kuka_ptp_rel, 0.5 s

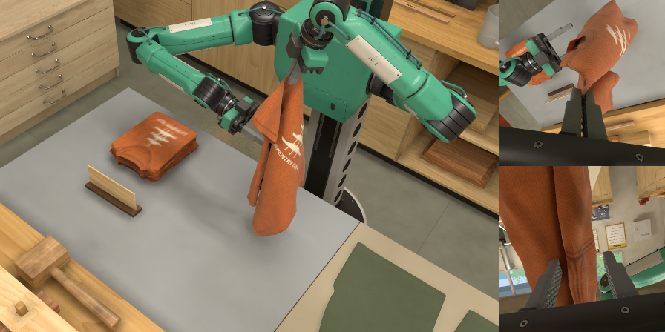R joints 76 46 -75 124 -60 25 -36, 463 31 298, -2 98 -20, -100 -2 0, 50. L joints 121 30 -71 85 124 -109 -148, 507 99 550, 1 -27 -96, 64 74 -20, 3. Torso joints 592. Base. Camera 1434 567 1304, -60 -36 -72, -58 81 8

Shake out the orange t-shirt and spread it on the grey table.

R: PTP_REL {A1 0.70, A2 -1.36, A3 -1.26, A4 -0.34, A5 -1.66, A6 -1.17, A7 1.51}
L: GRIP(5.3)
